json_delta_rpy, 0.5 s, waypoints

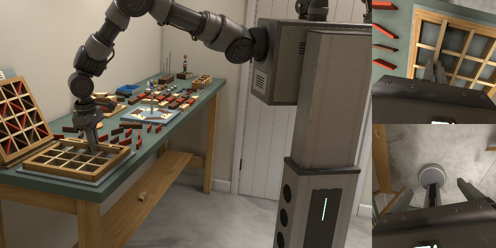R 368 -121 303, 0 0 -100, 0 -100 0, 110. L 33 729 42, 4 -17 -98, -89 44 -11, 7. Base. Camera -1171 665 505, 93 -18 -30, -18 -98 5

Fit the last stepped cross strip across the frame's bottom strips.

{"right": {"position": {"x": -0.2, "y": 1.0, "z": 0.2}}, "left": {"position": {"x": -8.3, "y": 4.4, "z": -6.6}, "grip": 0.00}, "base": {"forward": 0.1, "left": 0.0, "turn_left": 0.0}}
